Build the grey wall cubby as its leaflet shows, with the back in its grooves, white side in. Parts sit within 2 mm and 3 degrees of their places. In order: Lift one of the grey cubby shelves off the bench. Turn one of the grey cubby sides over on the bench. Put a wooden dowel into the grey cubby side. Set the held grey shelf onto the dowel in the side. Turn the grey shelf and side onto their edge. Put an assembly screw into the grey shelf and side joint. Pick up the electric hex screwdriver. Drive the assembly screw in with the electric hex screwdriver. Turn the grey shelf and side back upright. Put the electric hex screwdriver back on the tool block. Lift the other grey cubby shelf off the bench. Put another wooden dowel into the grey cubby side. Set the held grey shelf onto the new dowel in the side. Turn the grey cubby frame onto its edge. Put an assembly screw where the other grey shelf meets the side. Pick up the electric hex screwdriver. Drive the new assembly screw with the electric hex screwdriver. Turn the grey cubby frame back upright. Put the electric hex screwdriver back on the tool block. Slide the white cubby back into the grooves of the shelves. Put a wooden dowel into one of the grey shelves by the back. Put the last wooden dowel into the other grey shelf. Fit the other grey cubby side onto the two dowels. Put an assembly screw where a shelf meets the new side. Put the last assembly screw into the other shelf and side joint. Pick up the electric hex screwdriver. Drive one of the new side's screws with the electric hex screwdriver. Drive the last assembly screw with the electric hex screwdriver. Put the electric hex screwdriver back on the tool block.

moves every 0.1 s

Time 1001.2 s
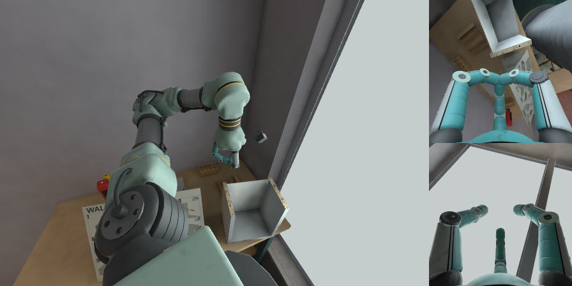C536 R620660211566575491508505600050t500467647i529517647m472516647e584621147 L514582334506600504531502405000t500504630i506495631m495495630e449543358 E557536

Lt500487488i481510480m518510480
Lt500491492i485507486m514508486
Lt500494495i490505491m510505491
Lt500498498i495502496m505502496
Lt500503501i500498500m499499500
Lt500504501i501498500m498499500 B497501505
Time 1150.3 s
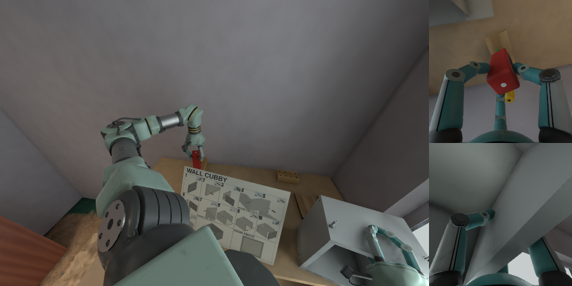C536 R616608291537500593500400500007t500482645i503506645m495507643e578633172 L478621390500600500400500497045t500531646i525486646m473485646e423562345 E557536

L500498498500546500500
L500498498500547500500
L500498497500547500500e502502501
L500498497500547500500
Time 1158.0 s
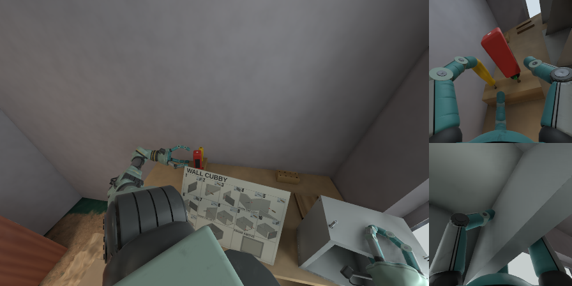C536 R616608291537500593500400500007t500482645i503506645m495507643e578633172 L463630393599516503503499400087t500552646i545474646m455475647e422604325 E557536

L511501499
L520503499
L526503500500500500500
L530504499e516518497
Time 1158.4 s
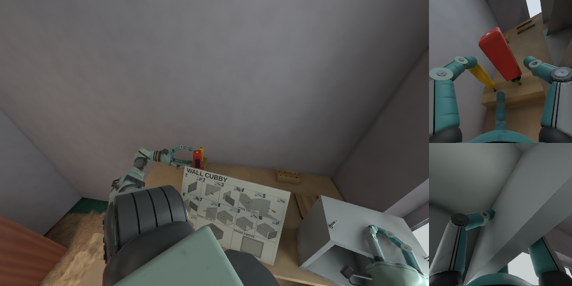C536 R616608291537500593500400500007t500482645i503506645m495507643e578632172 L467631393599516503503499400087t500552646i545474646m455475647e424607324 E557536

L531504499
L528503499
L522501499500500500500
L514500499
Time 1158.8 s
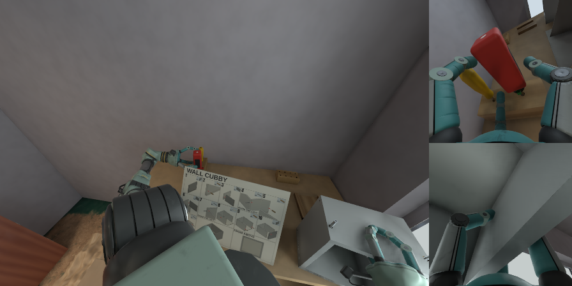C536 R616608291537500593500400500007t500482645i504506645m495507643e578633172 L476633393599516503503499400087t500552646i545474646m455475647e428612323 E557536

hold
hold
hold
hold
Lt500496500i496502500m504502500
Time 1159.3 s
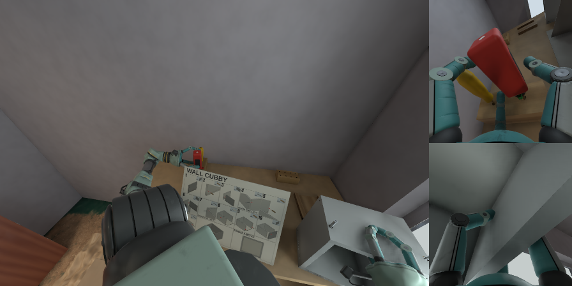C536 R616608291537500593500400500007t500482645i503506645m495507643e578633172 L478633393599516503503499400087t500552646i545474646m455475647e429612323 E557536

Lt500495500
Lt500495500i495503500m504502500
Lt500495500i496503500m504502500
Lt500495500i496502500m504502500
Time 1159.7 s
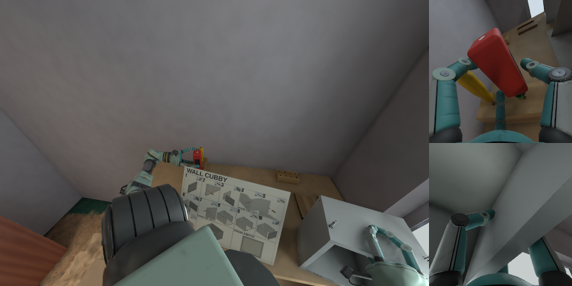C536 R616608291537500593500400500007t500482645i503506645m495507643e578633172 L478633393599516503503499400076t500546646i540477646m460477647e429612323 E557536

Lt500495500i496502500m504502500
Lt500495500i496502500m505502500
Lt500495500i496502500m504503500
Lt500495500i496502500m505503500
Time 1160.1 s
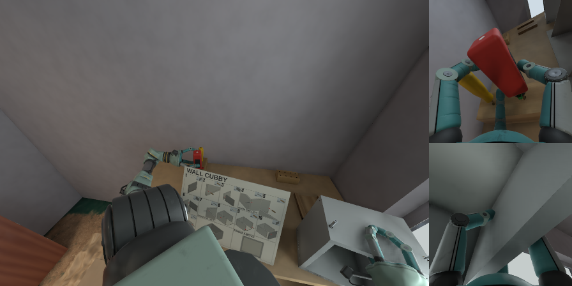C536 R616608291537500593500400500007t500482645i503506645m495507643e578633172 L478633393599516503503499400065t500540647i536479646m464479647e429612323 E557536

Lt500501500i496502500m505503500
Lt500501500i496503500m505503500
Lt500502500i496503500m505503500
Li496503500m505503500
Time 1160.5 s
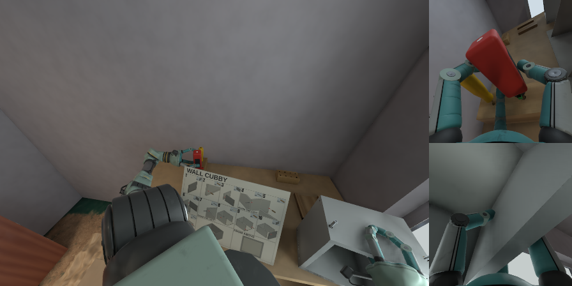C536 R616608291537500593500400500007t500482645i503506645m495507643e578633172 L478633393599516503503499400058t500541647i531482647m470483647e429612323 E557536

Li496502500m505503500
Li496502500m505503500
Li496502500m505503500
Li496502500m501500500
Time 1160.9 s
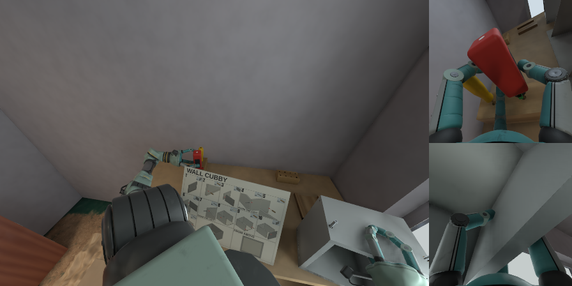C536 R616608291537500593500400500007t500482645i503506645m495507643e578633172 L478633393599516503503499400053t500541647i528484647m474485647e429612323 E557536

Li496503500
Li496503500
Li495503500
hold
Li495503500
Li495504499
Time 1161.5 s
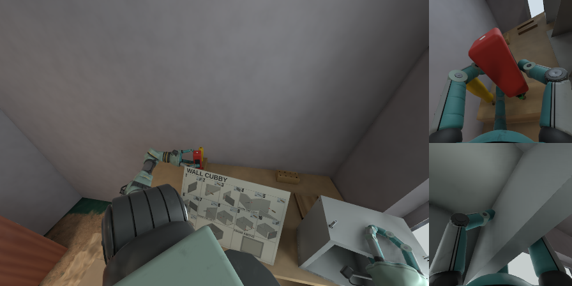C536 R616608291537500593500400500007t500482645i503506645m495507643e578633172 L478633393599516503503499400050t500542647i523486647m474484647e429612323 E557536

Lt500491498i489507495m511507496
Lt500472491i469519479m532519481
Lt500456478i456527458m545527460
Lt500452473i459528455m541527458
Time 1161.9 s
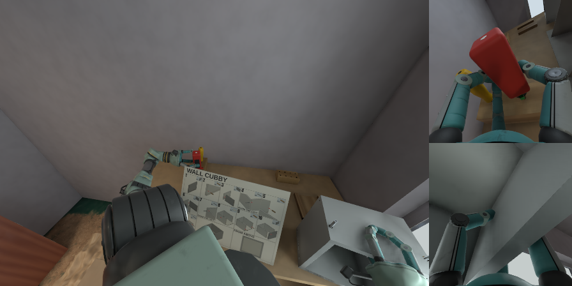C536 R616608291537500593500400500007t500482645i503506645m495507643e578633172 L478633393599516503503499400028t500540646i504488640m494488639e429612323 E557536

Lt500451473i468527461m532526464
Li469527462
Li469528462
Lt500453474
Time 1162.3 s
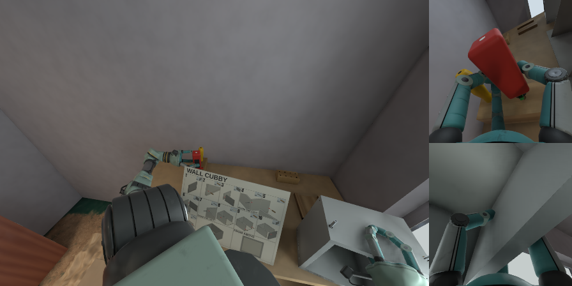C536 R616608291537500593500400500007t500482645i503506645m495507643e578633172 L478633393599516503503499400028t500539645i504487640m494487640e429612323 E557536

hold
hold
hold
L500495499
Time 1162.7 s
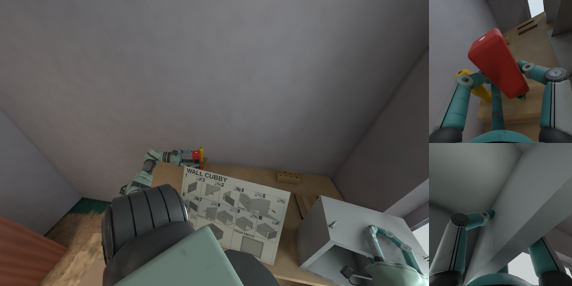C536 R616608291537500593500400500007t500482645i503506645m495507643e578633172 L478633393599516503503499400028t500538645i504487640m494487640e429612323 E557536

L500490498
L500477498
L500463498
L500449498
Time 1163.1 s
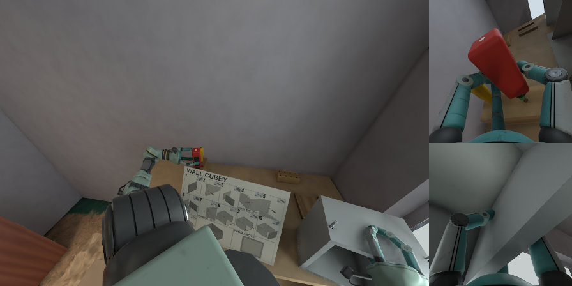C536 R616608291537500593500400500007t500482645i503506645m495507643e578633172 L478627393599516503503499400028t500538645i504487641m494487640e428612322 E557536

L501440498500501500500e493493502
L506434498502503499500
L513432497504506499500
L523431495507510498500
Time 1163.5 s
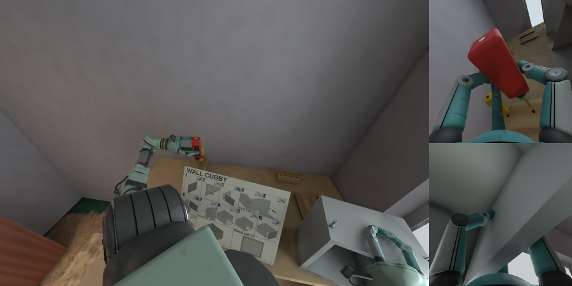C536 R616608291537500593500400500007t500482645i503506645m495507643e578632172 L480608393599516500500501400028t500538645i504487641m494487640e426610323 E557536

L531431493510513497500
L537431489511516497500
Rm538474450 L540432486512518497500
L540433481513520497500e515473533
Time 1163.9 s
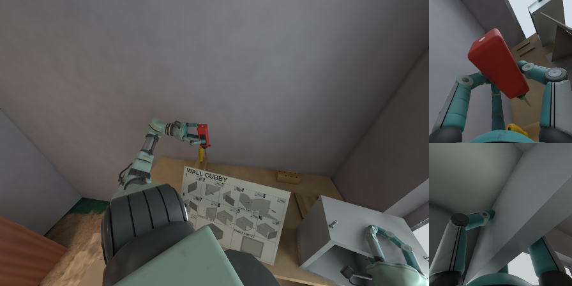C536 R616608291537500593500400500007t500482645i503506645m495507643e578632172 L489591390598514488486510401028t500538645i504487641m494487640e428603330 E557536

L540434478513520497500e517472533
L538436473513521498500e517470531
L537438469512521498500
L534440464512522499500
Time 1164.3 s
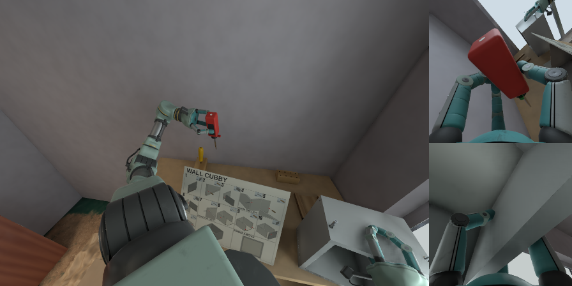C536 R616608291537500593500400500007t500482645i503506645m495507643e578633172 L502570382593515466464525410028t500538645i504487641m494487640e433595340 E557536

L532443461512522499500
L530446458511523500500
L528449456511524500500
L525453454510524500500
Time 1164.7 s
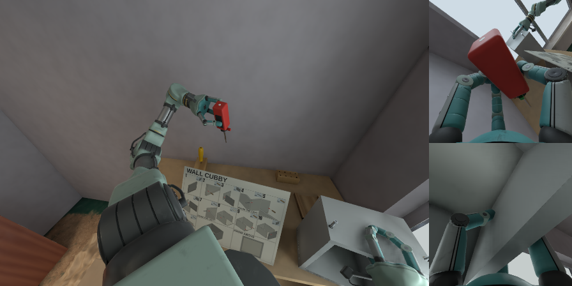C536 R616608291537500593500400500007t500482645i503506645m495507643e578633172 L512554369582520447443535425028t500538645i504487641m494487640e436583348 E557536

L523457453509524500500e514459520
L522462454507524499500
L523468456505524499500
L527474459503524498500
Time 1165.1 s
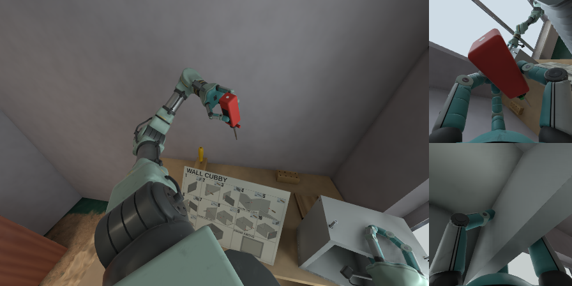C536 R616608291537500593500400500007t500482645i503506645m495507643e578633172 L518543356567525430427540445028t500538645i504487641m494487640e441571353 E557536

L532480461501524497500e549492518
L542484462499523496500e567506518
L551487462498523496500e580511516
L559488460498522497500e587509512
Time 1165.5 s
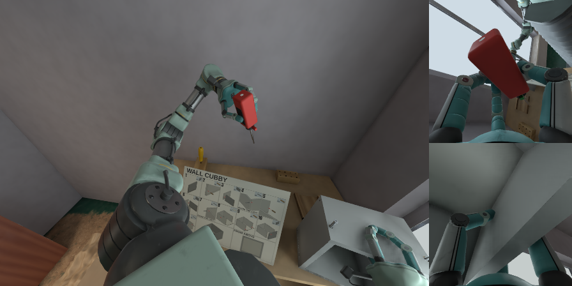C536 R616608291537500593500400500007t500482645i503507645m495507643e578632172 L530539344548522415417543464028t500538645i504487641m494487640e457570359 E557536

L563489458499521498500e589505506
L565490455499519499500
L566492452500517501500
L565494448501515503500
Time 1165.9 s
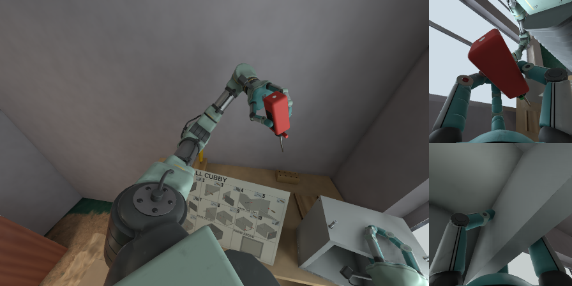C536 R615608291537500593500400500007t500482645i504506645m495507643e577633172 L549537331530521407412543481028t500538645i504487641m494487640e483572360 E557536

L564497445501513504500
L562501442501510506500
L560506440500507508500e566504478
L556511442499503511500e558510476
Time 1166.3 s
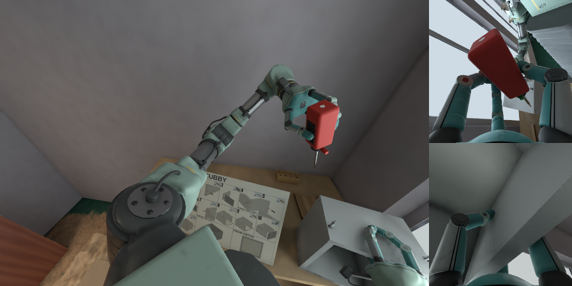C536 R615608291537500593500400500007t500482645i504507645m495507643e577633172 L565538317519523405408538491028t500538645i504487641m494487640e504570356 E557536

L550515447498499512500e548515476
L540516457497497512500e532515481
L529515467497496510500e507498497
L521514475496495509500e485478512
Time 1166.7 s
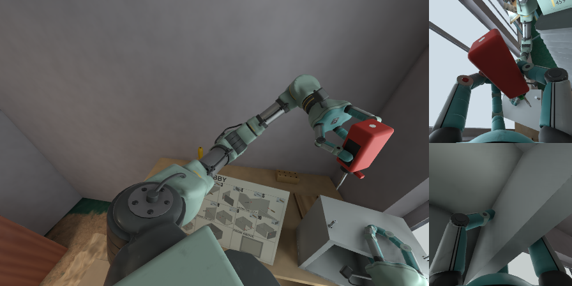C536 R615608291537500593500400500007t500482645i504507645m495507643e577633172 L580543302517523404404525489028t500538645i504487641m494487640e515574350 E557536

L518515481495494510500e471461521
L517518484494491511500e467453522
L517521487492489513500e470453518
L517523489492487515500e476457513
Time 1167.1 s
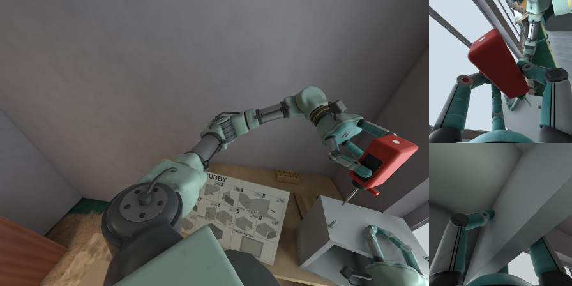C536 R615608291537500593500400500007t500482645i503506645m495507643e577633172 L585548297520520404403516482028t500538645i504487641m494487640e507562356 E557536

L515522492493488514500e484465508
L511518495494489512500e490474505
L506511498e494484503
L503505499e498492501
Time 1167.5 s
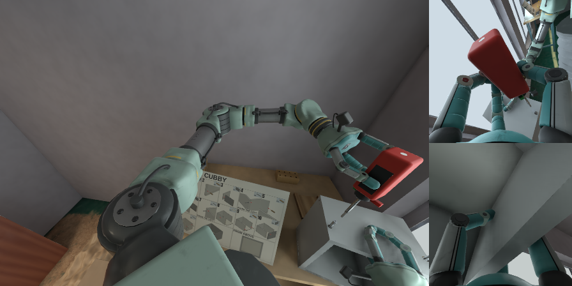C536 R615608291537500593500400500007t500482645i504506645m495507643e577633172 L589555295529516406404501471028t500538645i504487641m494487640e503553358 E557536

Le500497500
L499499499500499501500
hold
hold
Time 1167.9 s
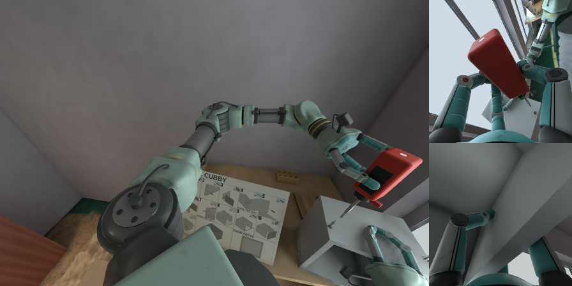C536 R615608291537500593500400500007t500482645i503507645m495507643e577633172 L590555295530516406405500469028t500538645i504487641m494487640e502552358 E557536

hold
E486500
E459500
E426500
E402500
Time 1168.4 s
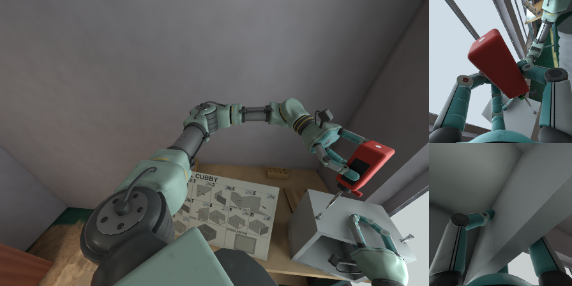C536 R607608304526500597500400500007t500482645i503506645m495507643e582633181 L581555305541516410409499458028t500538645i504487641m494487640e486552358 E550536

E399501
Lm530527464 E418501
Ri462472443m537474450 Li471528461m529527464
Rm536474450 Lm528527464
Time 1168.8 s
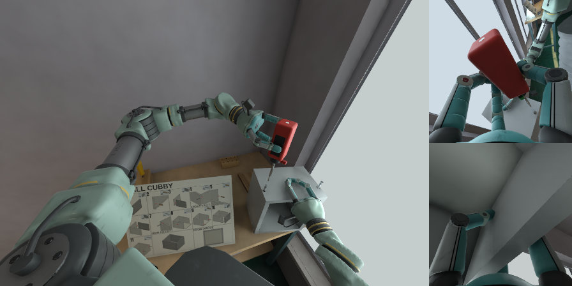C536 R574608334492500600500400500007t500482645i503506645m495507643e592633210 L549555327568516429428500431028t500538645i504487641m494487640e443552345 E531536

Ri463472443m535474450 Li472528461
Li473528461m527527464
Ri464473443m534474450
Ri465473443m533475450 Li474528461m526527464
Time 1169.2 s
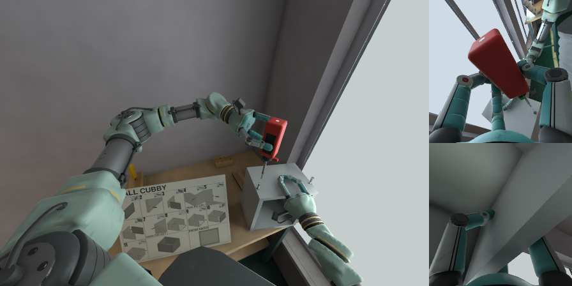C536 R568608338487500599500400500007t500481645i504506645m495507643e593633215 L544555329572516432432500427028t500538645i504487640m494487640e436552342 E528536

Ri466473444 Li475528461m525527464
Ri465473444 Li474528461m526527464
Ri464473445m535474452 Li473528462m527527465e504494501
Ri463472445 Li473528463m528526466e502487500
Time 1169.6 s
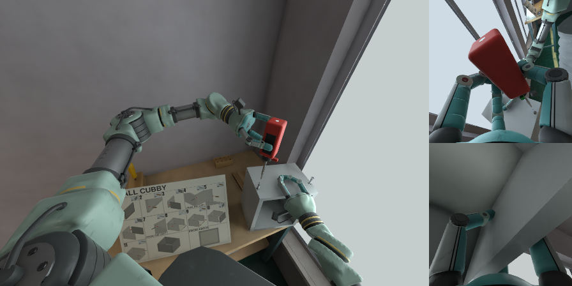C536 R568608338487500599500400500007t500482645i504507644m495507642e593633215 L544555329572516432432500427028t500539645i504487640m494487639e436552342 E528536

Rt500539470i462472445m536474452 Li472528463e503478500
Lm529526466e503472499
Le505469499
Ri461472445m537474452 Li471528462e506468498
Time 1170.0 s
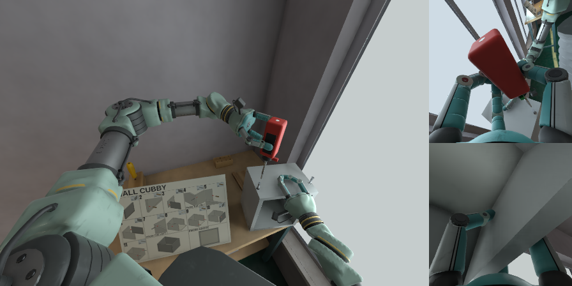C536 R568608338487500599500400500007t500482645i504507644m495507642e593633215 L544555329572516432431500427028t500539645i504487640m494487639e436545341 E528536

Lm530527465e507467497
Li472528462m529527465e509469497
Li470528462m530527465e510469496
Ri460472445m538474452 Le512470496
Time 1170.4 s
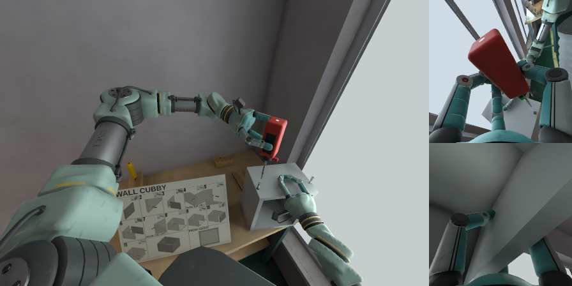C536 R568608338487500599500400500007t500482645i504507644m495507642e593633215 L544555329572516432432500427028t500539645i504487640m494487639e437535340 E528536

Le513470495
Lm531527465
hold
Ri460472444
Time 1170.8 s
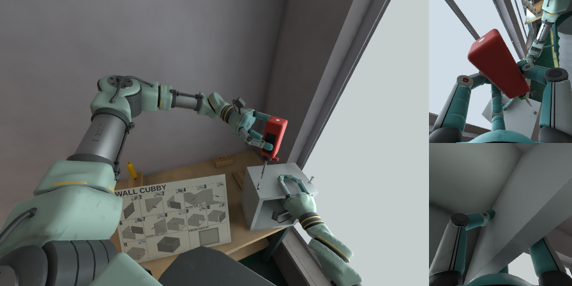C536 R568608338487500599500400500007t500482645i504507645m495507643e593633215 L544555329572516432432500427028t500538645i503487640m494487640e439527339 E528536

Li470528461m531527464
L500498498
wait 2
L500502498
L499506498501500500500
L499511498
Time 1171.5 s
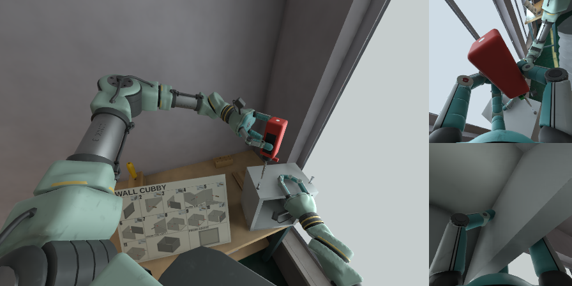C536 R568608338487500599500400500007t500482645i504507645m495507643e593632215 L544555329572516432432500427028t500538645i504487640m494487640e440527339 E528536

L499513498502500500500
L499511498
L500508498
L500504498
